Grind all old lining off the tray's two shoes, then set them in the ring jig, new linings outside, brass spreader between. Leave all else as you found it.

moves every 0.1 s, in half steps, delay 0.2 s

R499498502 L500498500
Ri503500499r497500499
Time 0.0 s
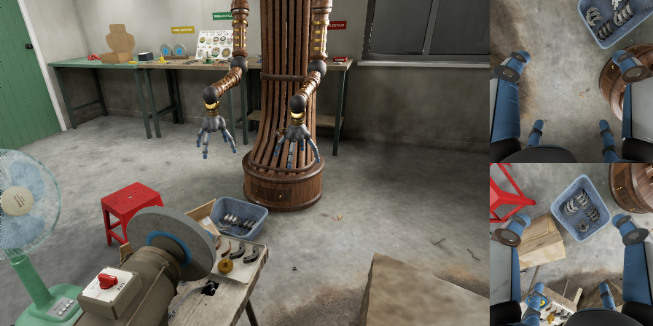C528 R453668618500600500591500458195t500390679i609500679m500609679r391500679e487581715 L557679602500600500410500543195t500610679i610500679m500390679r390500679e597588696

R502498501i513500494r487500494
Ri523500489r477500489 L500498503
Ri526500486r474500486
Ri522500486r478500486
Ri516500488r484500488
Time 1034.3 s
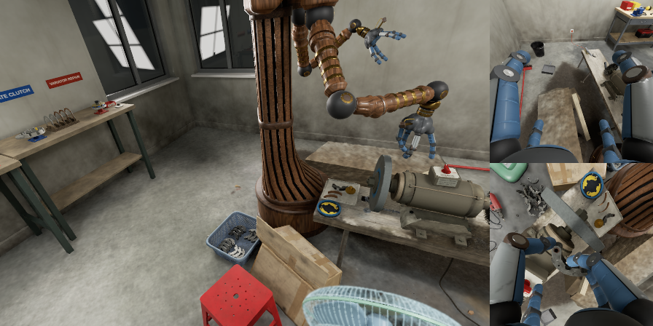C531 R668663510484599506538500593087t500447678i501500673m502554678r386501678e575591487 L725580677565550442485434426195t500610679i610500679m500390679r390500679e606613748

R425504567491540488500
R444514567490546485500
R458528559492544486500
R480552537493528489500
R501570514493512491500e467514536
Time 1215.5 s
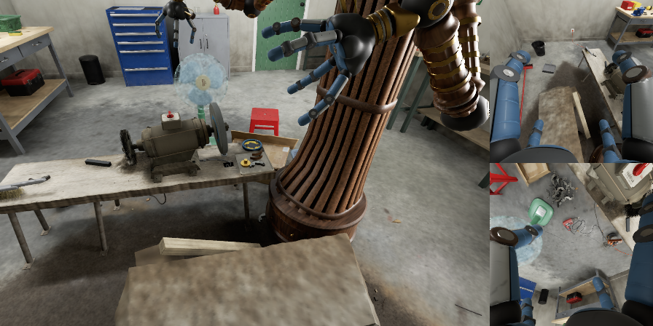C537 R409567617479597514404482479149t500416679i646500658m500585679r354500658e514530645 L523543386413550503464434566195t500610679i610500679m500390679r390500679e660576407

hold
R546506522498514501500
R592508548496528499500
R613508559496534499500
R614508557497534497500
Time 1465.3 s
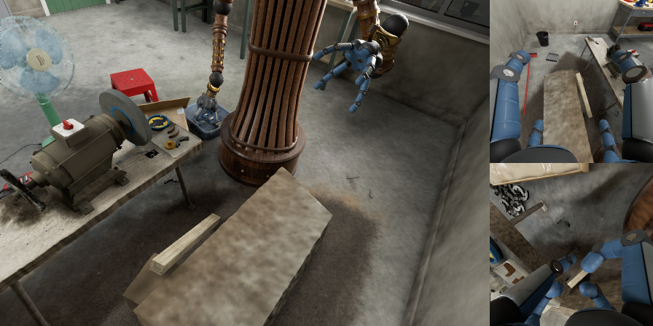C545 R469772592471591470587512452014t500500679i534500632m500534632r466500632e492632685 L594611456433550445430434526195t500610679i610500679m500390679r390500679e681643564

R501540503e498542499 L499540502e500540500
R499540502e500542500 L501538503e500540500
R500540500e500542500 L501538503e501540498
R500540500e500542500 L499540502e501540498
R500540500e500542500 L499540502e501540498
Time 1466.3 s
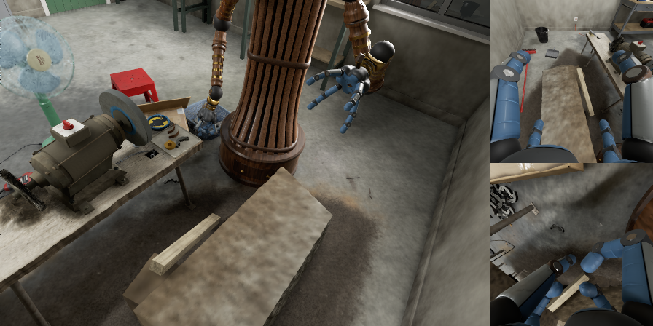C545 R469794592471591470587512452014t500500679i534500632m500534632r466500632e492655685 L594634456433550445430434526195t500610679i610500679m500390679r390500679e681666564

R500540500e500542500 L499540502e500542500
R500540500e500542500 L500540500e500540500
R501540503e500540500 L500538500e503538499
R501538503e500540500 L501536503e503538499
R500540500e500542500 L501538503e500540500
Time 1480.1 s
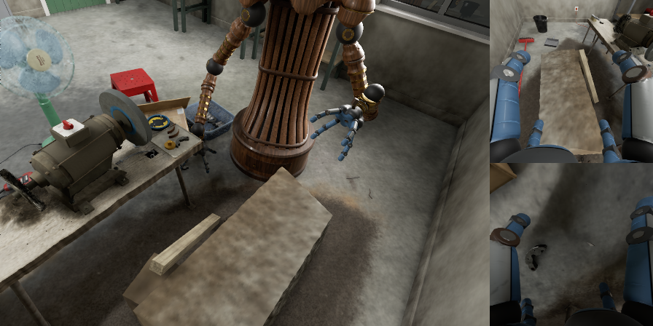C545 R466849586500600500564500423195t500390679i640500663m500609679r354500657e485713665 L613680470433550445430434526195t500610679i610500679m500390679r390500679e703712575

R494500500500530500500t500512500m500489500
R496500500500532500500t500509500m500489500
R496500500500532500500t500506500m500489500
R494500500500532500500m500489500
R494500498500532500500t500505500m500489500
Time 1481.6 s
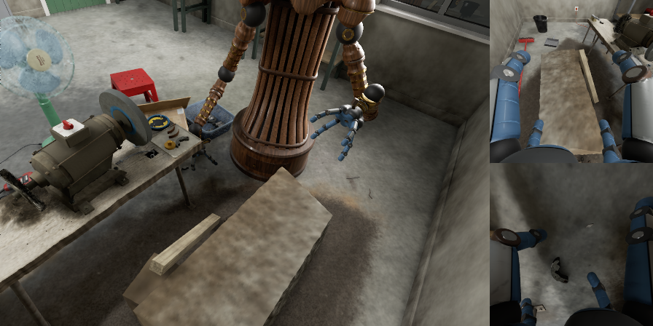C545 R462850586500600500482500402113t500428679i640500663m500561679r354500657e505722661 L613680469433550445430434526195t500610679i610500679m500390679r390500679e703712575

R494500500500532500500t500512500m500487500
R494502500500532500500t500512500m500487500e515506488
R494502500500532500500t500513500m500487500
R496500499500532500500t500513500m500487500
R494500498499534502500t500513499m500486499
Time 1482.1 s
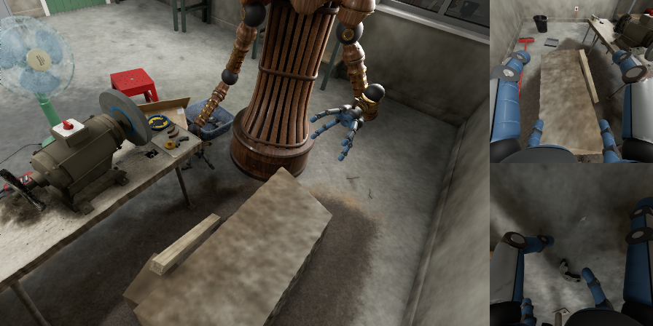C545 R460851586500600500453500412076t500446679i640500663m500542680r354500657e510724657 L613680469433550445430434526195t500610679i610500679m500390679r390500679e703712575

R494500500499532502500t500513499m500493499
R494500498500532500500t500512500m500493499
R494502500500532500500t500511500
R494502500500532500500t500511500
R492500499500532500500t500505498i505500495m500491497r501500501
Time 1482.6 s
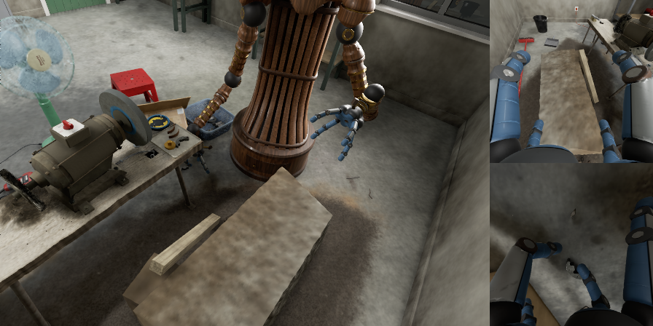C545 R458851586500600499428500431043t500465679i640500663m500529679r354500657e515726653 L613680469433550445430434526195t500610679i610500679m500390679r390500679e703712575

R491500501500532500500t500501500i506500495m500499500r501500500
R492502499500532500500t500501500
R492502499500532500500t500510496i503500497m500489494r502500502
R492502499500532500500t500500501i503500497m500502501r497500497
R492502499500532500500t500501500m500498500r496500496
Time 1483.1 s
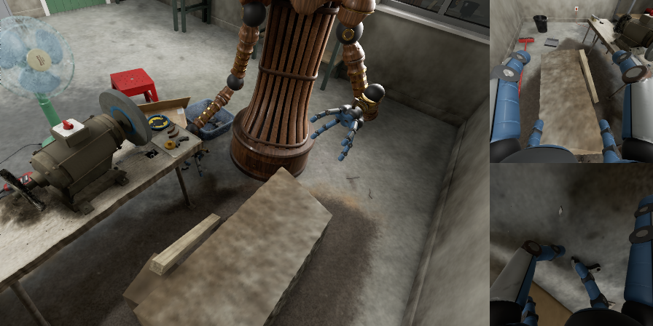C545 R456851585500600499410500456031t500473678i644500659m500524677r359500662e519727648 L613680469433550445430434526195t500610679i610500679m500390679r390500679e703712575

R492502499500532500500t500505498i497500503m500492496r499500499
R490502498499532502500t500499500i501500499m500502501r496500497
R490502498499532502500t500499501m500506502r497500497
R490504498500532500500t500496503r495500496
R486504497498532499500i504500496
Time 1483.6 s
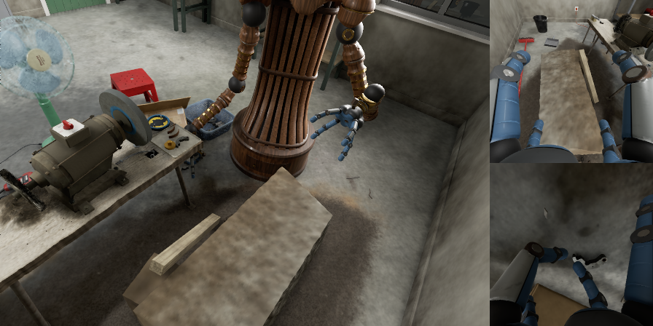C545 R454852585500600499401499486027t500475677i643500660m500521677r357500660e522728643 L613680469433550445430434526195t500610679i610500679m500390679r390500679e703712575

R484504498498532499500
R482504497497530501500
R482506497497524501500
R480508497497518501500
R478508496497510501500
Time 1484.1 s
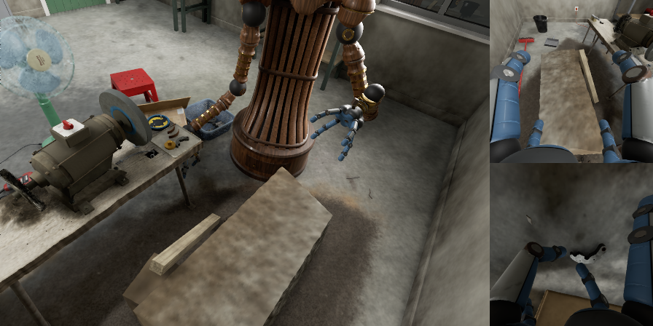C545 R449854584500600497401500514033t500473679i643500661m500527678r354500658e523729636 L613680469433550445430434526195t500610679i610500679m500390679r390500679e703712575

R478508496497504501500
R480508497497500501500
R480508497497500501500
R480508497497500503500
R479506494495500502500
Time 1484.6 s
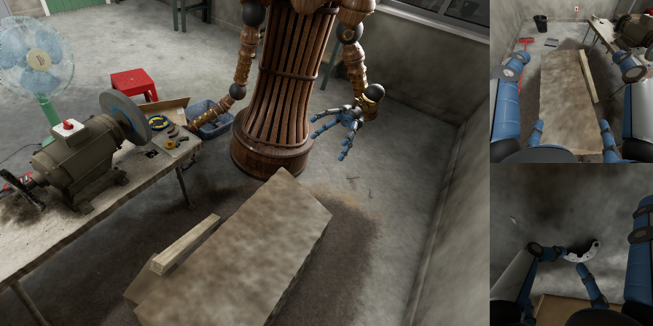C545 R443857583499600494402500519033t500473679i643500661m500527678r354500658e523729624 L613680469433550445430434526195t500610679i610500679m500390679r390500679e703712575

R480508497
R480508497497500501500e490494447
R480508497497500501500
R484506496497500501500
hold
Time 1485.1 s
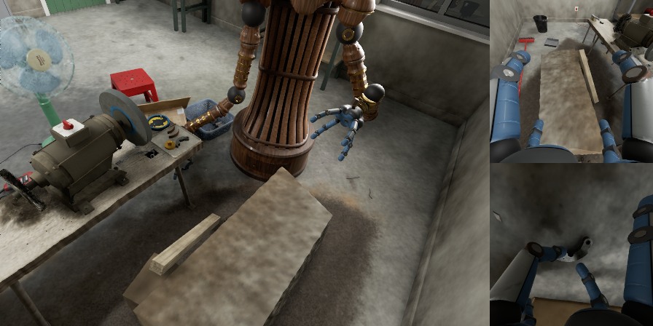C545 R438859582499600490402500518033t500473679i643500661m500527678r354500658e520728612 L613680469433550445430434526195t500610679i610500679m500390679r390500679e703712575

R498498499
hold
hold
R498506495502498501500
R495510492
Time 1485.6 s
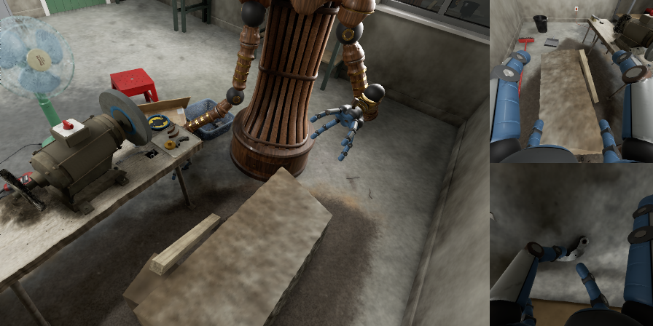C545 R437859582498599490402500518033t500473679i643500661m500527678r354500658e519728610 L613680470433550445430434526195t500610679i610500679m500390679r390500679e703712575

R495512492503500499500
R495514496503500499500
R499516497
R500514500
R500508500
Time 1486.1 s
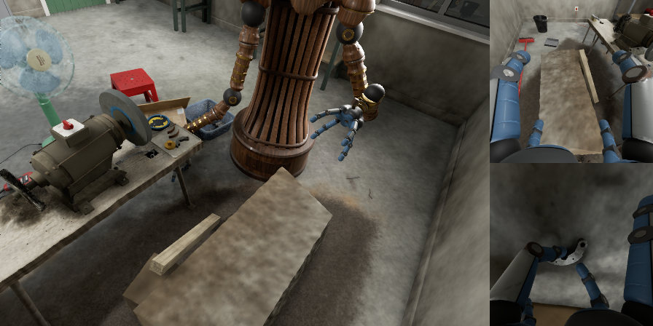C545 R436863580499600492402500517033t500473679i643500661m500527678r354500658e514726603 L613680469433550445430434526195t500610679i610500679m500390679r390500679e703712575

hold
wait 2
Rt500506500i503500497m500495500
Rt500511500m500490500
Rt500511500m500489500
Rt500503498m500496498r501500501
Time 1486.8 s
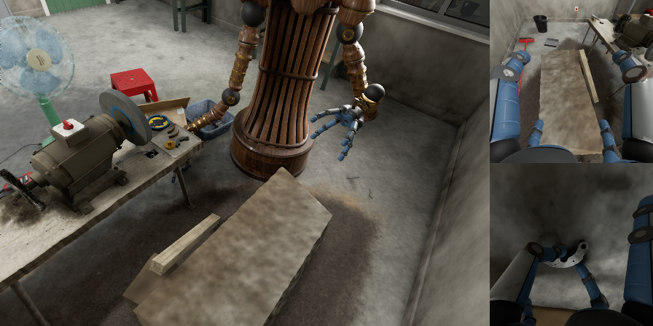C545 R435864580499600492402500517029t500476679i642500661m500525679r354500658e513725603 L613680469433550445430434526195t500610679i610500679m500390679r390500679e703712575

Rt500505496i501500499m500492495r505500504
Rt500508494i497500503m500487492r507500506
Ri493500505m500488494r508500506
Ri492500506r508500506
Ri493500505r508500506
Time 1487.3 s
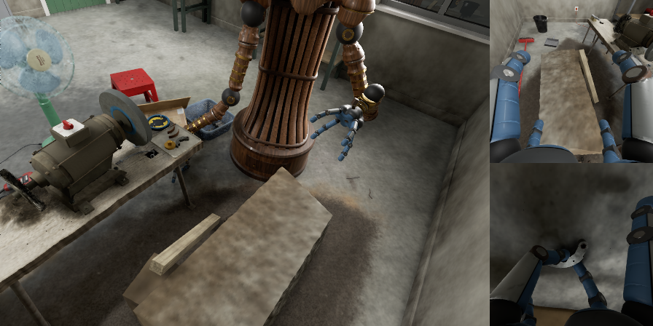C545 R435864580499600492402500517016t500482678i639500664m500518678r359500662e512725603 L613680469433550445430434526195t500610679i610500679m500390679r390500679e703712575

Ri492500505r508500505
Ri493500504r508500505
Ri494500504r508500505
Ri493500504r508500505
Rr509500505
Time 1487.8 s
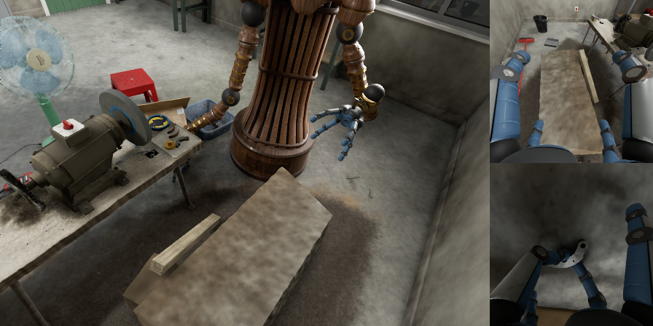C545 R435864580499600492402500517016t500482678i627500672m500518678r371500670e512725603 L613680469433550445430434526195t500610679i610500679m500390679r390500679e703712575

Ri497500501r508500504
Ri498500501
Ri497500501r506500503
hold
hold
R509492503500496500500i496500501r505500502
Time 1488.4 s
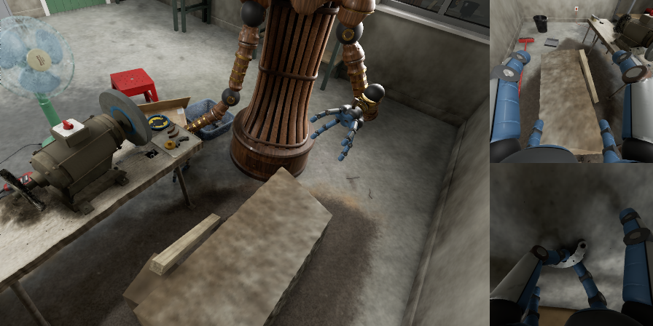C545 R435864581499600492402500517016t500482678i619500676m501518678r380500675e513725603 L613680469433550445430434526195t500610679i610500679m500390679r390500679e703712575

R521486506499490502500
R534488506499482502500
R545492506502476501500
R553496507502472501500
R555498506502470501500
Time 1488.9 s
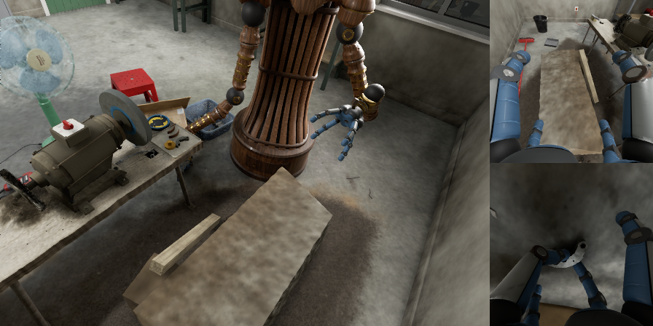C545 R442862581499600494400499505016t500482678i615500677m501518678r385500677e521728614 L613680470433550445430434526195t500610679i610500679m500390679r390500679e703712575

R555500506503470499500
R555500506503470499500e501498573
R557500508503470499500
R557500508501472498500
R555500506501472498500
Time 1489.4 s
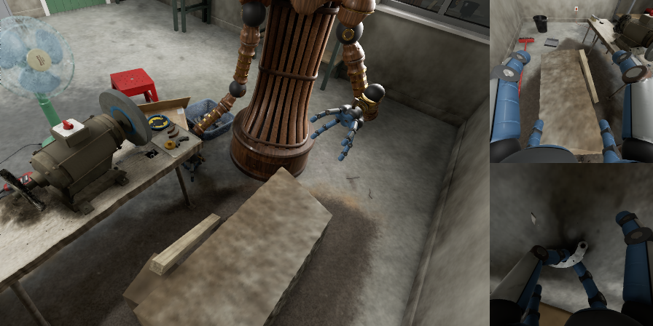C545 R459862583499600498403498474016t500482678i615500677m501518678r385500677e523729637 L613680469433550445430434526195t500610679i610500679m500390679r390500679e703712575

R555500506503472497500
R549502505503474497500
R538504506501478498500
R526508503501484498500
R516510504501488498500
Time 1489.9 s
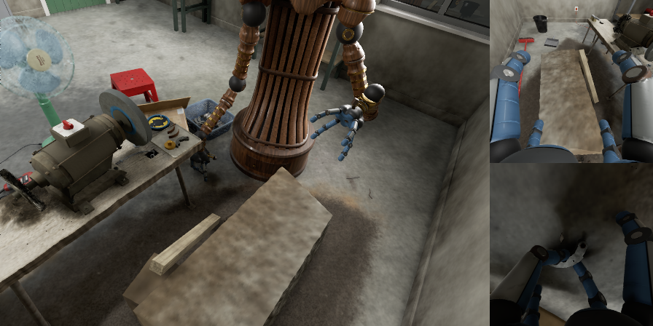C545 R471863584499600499411499454016t500482678i615500677m501518678r385500677e522727648 L613680469433550445430434526195t500610679i610500679m500390679r390500679e703712575

hold
hold
hold
hold
hold
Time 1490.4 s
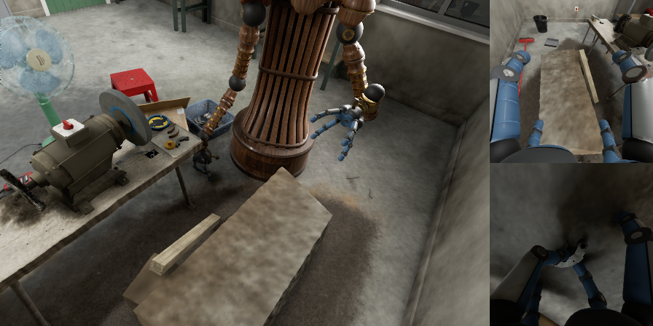C545 R473864585500600500414500450016t500482678i615500677m501518678r385500677e522727648 L613680469433550445430434526195t500610679i610500679m500390679r390500679e703712575

hold
R500500500t500504498m499495497
Rt500501500m500499500
Rt500499500m500501500
Rt500498500m500501500
hold
Ri502500499r498500499
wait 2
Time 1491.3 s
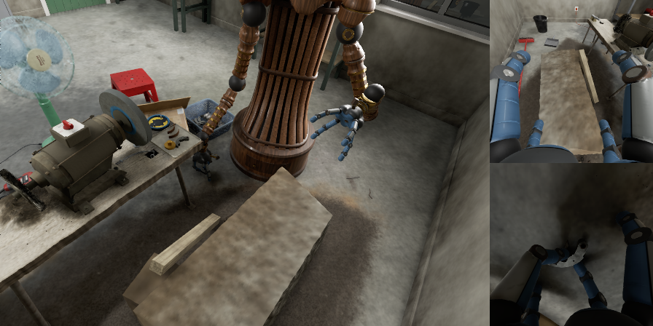C545 R473864585500600500414500450020t500480678i616500676m501520678r383500676e522727648 L613680469433550445430434526195t500610679i610500679m500390679r390500679e703712575

R499500502500490500500
R499502502500480500500
R501502503500480500500
R501502503499484502500
Rt500499500
hold
